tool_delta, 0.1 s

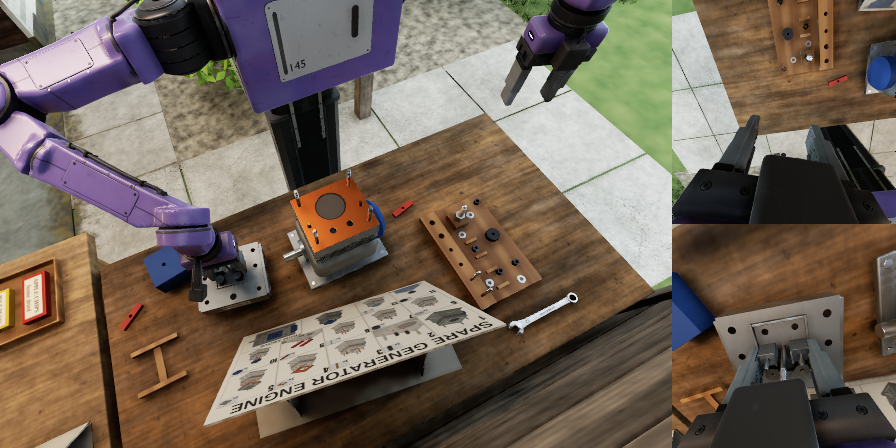R -260 662 236, -1 100 1, 97 0 26, 55. L 317 413 461, 0 100 0, -100 0 -9, 60. Base. Camera 1539, -3 89 46, 100 4 0

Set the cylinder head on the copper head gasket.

R500502467500499523490 L499499500500500500500 B500500500
